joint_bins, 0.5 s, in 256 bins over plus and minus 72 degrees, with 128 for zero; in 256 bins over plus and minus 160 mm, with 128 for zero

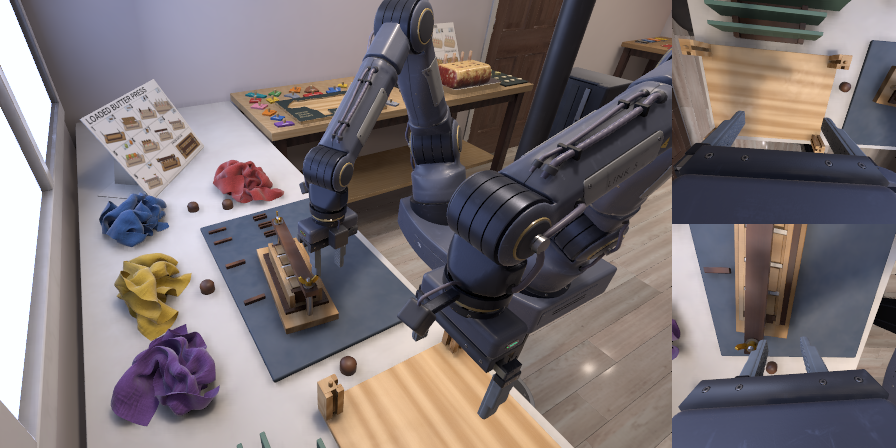R joints -39 42 -20 96 -7 51 110, 456 -44 945, 0 0 -100, -99 -12 0, 46. L joints -1 19 -7 87 -18 73 0, 471 310 1065, 0 0 -100, 0 -100 0, 110. Torso joints 529. Base. Camera 743 494 1486, -40 -71 -58, -88 48 2

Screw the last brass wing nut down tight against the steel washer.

135 136 133 111 126 136 113 106 128 128 128 128 128 128 128 255 128 128 128 128
